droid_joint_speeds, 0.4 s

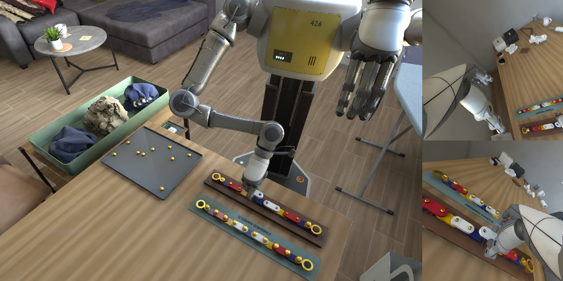R joints 45 26 -86 114 9 -100 110, 497 -15 56, 0 0 -100, 97 -23 0, 8, tips 17 35 122, 18 71 123, 7 49 68, -11 47 60. L joints 100 63 -58 123 83 -96 82, 581 130 582, 0 0 -100, -100 0 0, 104, tips 9 10 133, 25 -112 135, 6 -113 135, -11 -113 131. Torso joints 775. Base. Camera 1056 45 863, -66 -27 -71, -37 93 -1

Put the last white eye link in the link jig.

[0.00, 0.01, 0.00, 0.01, 0.00, 0.00, 0.00, 1.00, 0.000, 0.000, 0.000, 0.000, 0.000, 0.000, 0.000, 0.000, 0.000, 0.000, 0.000, 0.000, 0.00, 0.00, 0.00, 0.00, 0.00, 0.00, 0.00, 0.00, 0.000, 0.000, 0.000, 0.000, 0.000, 0.000, 0.000, 0.000, 0.000, 0.000, 0.000, 0.000, 0.000, 0.000, 0.000, 0.000]
